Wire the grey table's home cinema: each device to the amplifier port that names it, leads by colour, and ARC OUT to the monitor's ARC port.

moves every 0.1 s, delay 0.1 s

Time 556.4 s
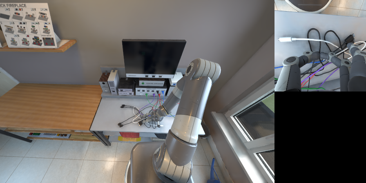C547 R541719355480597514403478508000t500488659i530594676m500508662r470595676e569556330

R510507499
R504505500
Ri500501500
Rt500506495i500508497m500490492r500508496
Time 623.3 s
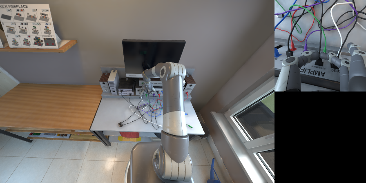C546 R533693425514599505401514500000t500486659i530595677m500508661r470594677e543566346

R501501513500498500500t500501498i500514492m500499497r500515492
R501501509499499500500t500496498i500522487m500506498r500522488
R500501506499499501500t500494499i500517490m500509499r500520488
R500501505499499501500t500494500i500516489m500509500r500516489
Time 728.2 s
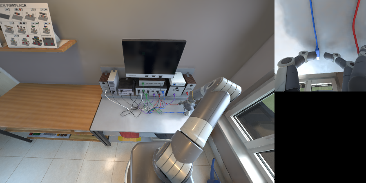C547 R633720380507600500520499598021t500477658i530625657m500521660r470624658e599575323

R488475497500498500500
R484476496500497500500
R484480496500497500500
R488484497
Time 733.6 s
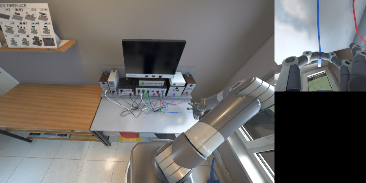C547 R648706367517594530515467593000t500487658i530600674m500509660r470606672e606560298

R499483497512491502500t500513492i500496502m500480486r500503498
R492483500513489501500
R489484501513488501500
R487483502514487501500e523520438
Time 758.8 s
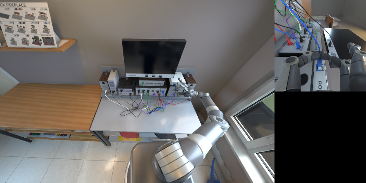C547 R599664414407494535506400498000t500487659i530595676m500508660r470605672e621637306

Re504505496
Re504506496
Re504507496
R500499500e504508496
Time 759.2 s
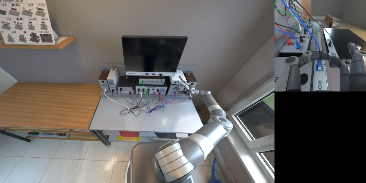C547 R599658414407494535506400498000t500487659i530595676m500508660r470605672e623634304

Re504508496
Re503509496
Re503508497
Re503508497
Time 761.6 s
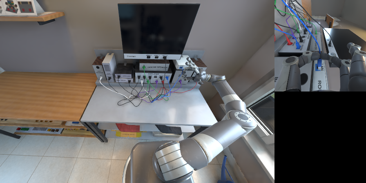C547 R599614414407494535506400498000t500487659i530595676m500508660r470605672e626610299

hold
hold
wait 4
R499501501500498502500
R498502503501495503500
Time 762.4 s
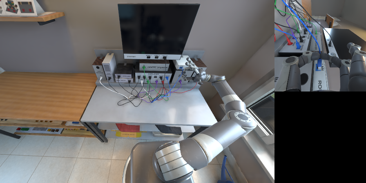C547 R599614414407493535506400498000t500487659i530595676m500508660r470605672e626611300

R498502505502495503500
R498501504502495504500
R498501503502495504500
R497502504502494504500
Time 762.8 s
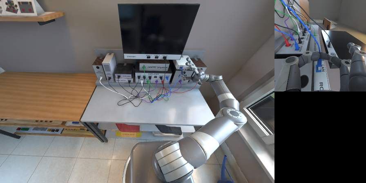C547 R598614416405487527512401497000t500487659i530595676m500508660r470605672e622615309

R498501504502494503500
R498500504502496503500
R499500502501498502500
hold
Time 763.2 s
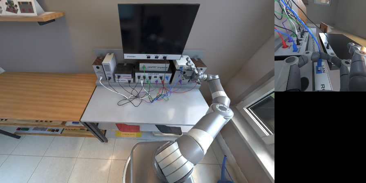C547 R598615417404482520517402495000t500487659i530595676m500508660r470605672e617619317

hold
R499500500
hold
hold
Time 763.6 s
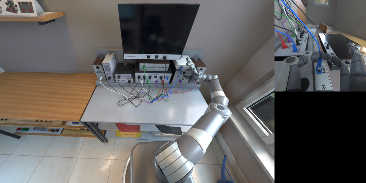C547 R597615417404482520517402495000t500487659i530595676m500508660r470605672e617619317

hold
hold
hold
hold
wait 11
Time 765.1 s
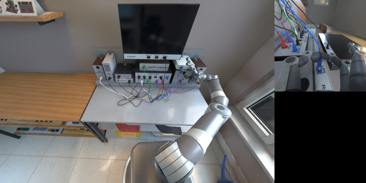C547 R597615417404482520517402495000t500487659i530595676m500508660r470605672e617619317

hold
hold
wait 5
R499499503
R499499506
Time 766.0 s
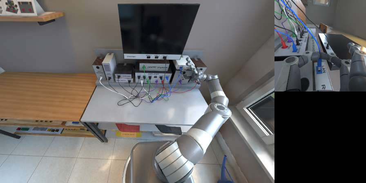C547 R597615417404482520517402495000t500487659i530595676m500508660r470605672e616619318

R499500506
R499500505
R499500504
R500500504
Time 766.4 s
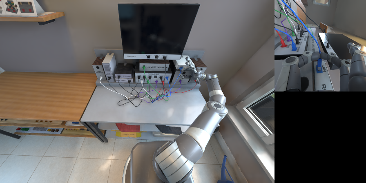C547 R597615420404482520517402495000t500487659i530595676m500508660r470605672e614619321

hold
hold
hold
R503500501500501500500t500513491m500481488
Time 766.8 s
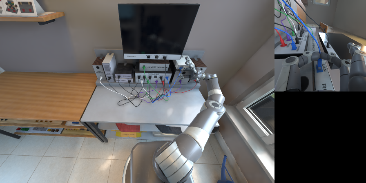C547 R597615420404482520517402495000t500487659i530595676m500508660r470605672e613619323

R506499501500503500500t500512493m500483490
R508500501500505500500t500511493m500485491
R508500501500505500500t500510494m500486492
R508500502500504500500t500509494m500486492
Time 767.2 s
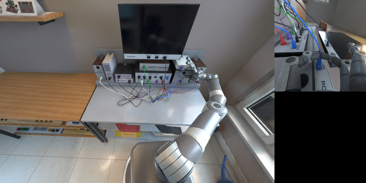C546 R599615421405482524517402494000t500487659i530595676m500509661r470605672e616619319

R507500503500504500500m500487492
R506501503t500509494
R504501502500502500500m500488493
Rt500509494
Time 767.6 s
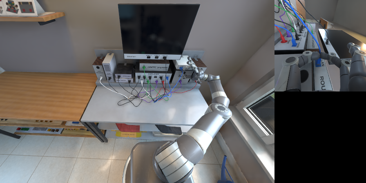C546 R601614421406482528517402493000t500487660i530595676m500509661r470605672e618619316

hold
hold
R501501506
R501502509500502500500
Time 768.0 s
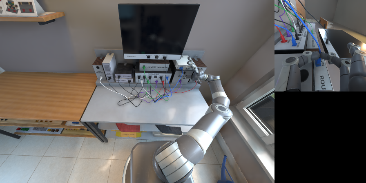C546 R601614421406482528517402493000t500487660i530595676m500509661r470605672e617619317

R500502511500503500500t500509494
R500502510500503499500
R499501510
hold
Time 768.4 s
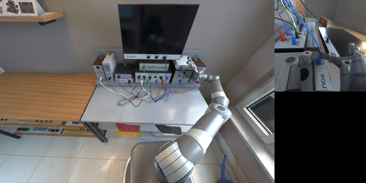C546 R601615423406482530517402493000t500486660i530595676m500509661r470605672e618619317

hold
R500502510
R500502511501502500500
hold
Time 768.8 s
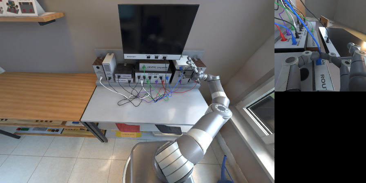C546 R601615423406482531517402494000t500486660i530595676m500509661r470605672e618619317

hold
R500501506t500509495m500489494r500503498
R500500501500500500500t500505496i500508496m500494496r500505496
R500500500t500498497i500517491m500503498r500510493
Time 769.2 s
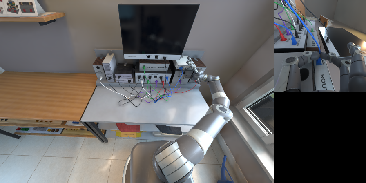C546 R601615422407482531517402494000t500486660i530595676m500509661r470606672e619619314

Rt500493499i500522487m500509499r500517487
Rt500493499i500520487m500510500r500517487
R502500500t500496500i500515489m500505501r500510492
R508502496500503500500t500489500i500509492m500509500r500505496
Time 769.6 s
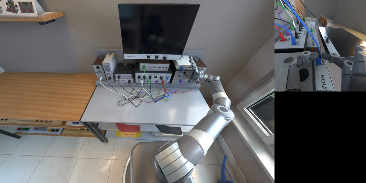C547 R602615422407482531517402494012t500482658i530618663m500517660r470620661e619619314

R514503490500506500500t500483501m500515500r500504496
R517501478500509500500t500481505i500503497m500523509r500503497
R516499469500510499500t500484508i500503497r500503497
R518493461499510496500i500503497r500504496
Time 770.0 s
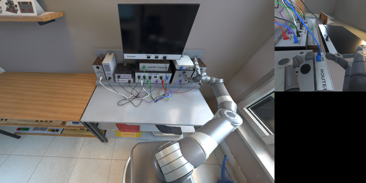C547 R607616415410482540517402492045t500466660i530620661m500534665r470621660e628617295

R520489458497510493500i500503497
R521484456495510489500i500503497
R521481455494509487500i500503497r500505496
R520479455494508486500i500503497
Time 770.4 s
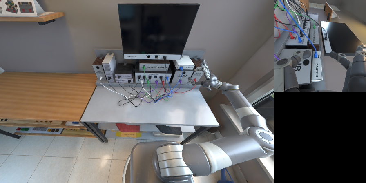C547 R616610397417495555503400496059t500459667i530619662m500540669r470622660e632603267

R520480456494508486500t500499500i500503497r500503497
R519481459494507487500i500503497e487463457
R516483464495506488500
R512488474496504491500i500505496
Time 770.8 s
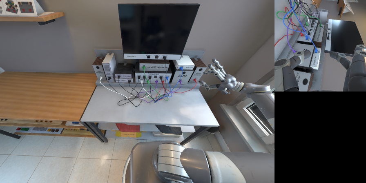C547 R625602379425517565483402506060t500458667i530616664m500540669r470625657e627585246

R507491482497503495500
R504496492
R501498497500500499500i500505496
Ri500504496
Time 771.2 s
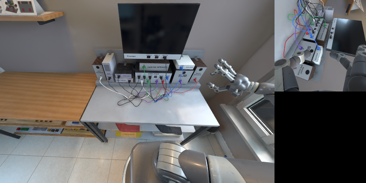C547 R628599372430524567477403510060t500458667i530621661m500540669r470625656e624580242

hold
Ri500504496
Ri500503497
hold
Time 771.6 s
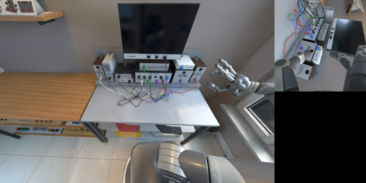C547 R628599372430524567476403510060t500458667i530621661m500540669r470625656e624580242

hold
Ri500503497
hold
R500500500i500503497
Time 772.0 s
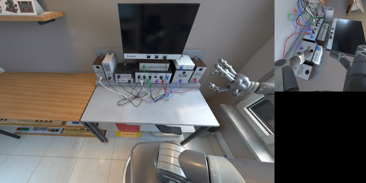C547 R628599372430524567476403510060t500458667i530619662m500540669r470625656e624580242

Ri500503497
Ri500503497
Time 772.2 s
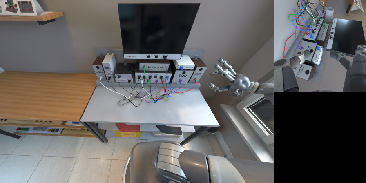C547 R628599372430524567476403510060t500458667i530618662m500540669r470625656e624580242

Ri500503497
Ri500503497
Ri500504496
hold
Ri500506495
hold
hold
Ri500505496
Ri500505496
Ri500505496
Ri500505496
hold
hold
Ri500502498
done
